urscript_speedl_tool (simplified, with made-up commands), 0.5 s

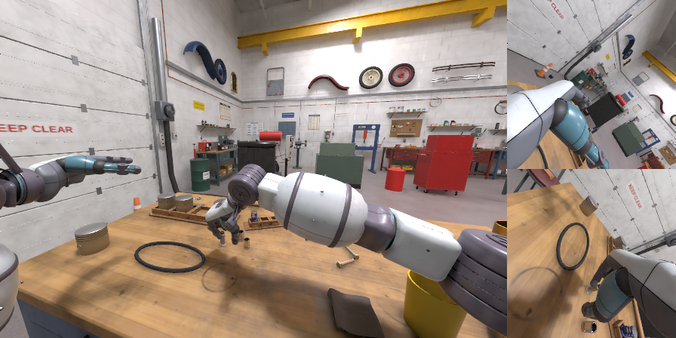R -91 337 518, 15 94 30, -89 0 45, 24, tips 21 27 154, 22 89 155, 9 54 93. L -339 82 453, 74 9 67, 67 -1 -74, 119, tips 21 13 152, 30 -130 154, 6 -130 154. Camera 409, 0 19 98, 100 0 0

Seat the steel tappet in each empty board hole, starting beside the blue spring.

right: speedl(in_tool([-0.091, 0.070, -0.025, 0.11, -0.01, 0.32]), a=5)
right: rq_move(188)
right: set_thumb([0.000, 0.000, 0.000])
right: set_index([0.000, 0.000, 0.000])
right: set_middle([0.000, 0.000, 0.000])
left: speedl(in_tool([0.000, 0.001, 0.001, 0.00, 0.00, 0.00]), a=5)
left: rq_move(0)
left: set_thumb([0.000, 0.000, 0.000])
left: set_index([0.000, 0.000, 0.000])
left: set_middle([0.000, 0.000, 0.000])
